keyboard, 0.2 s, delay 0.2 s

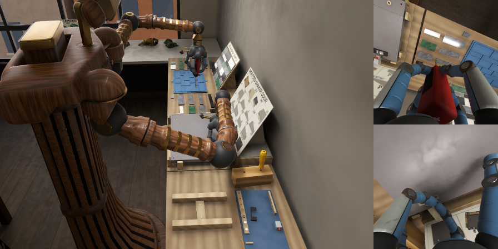R 176 1008 1281, 0 100 0, 93 0 36, 2, tips 0 -10 163, 139 0 163, 0 11 164, -139 0 163. L 59 816 1816, -2 100 0, -92 -2 38, 35, tips 0 29 176, 28 -2 177, -1 -26 176, -27 0 176. Base. Camera 1097, 0 57 82, 100 1 0

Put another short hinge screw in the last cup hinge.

R> a1 f4 x1 L> x15
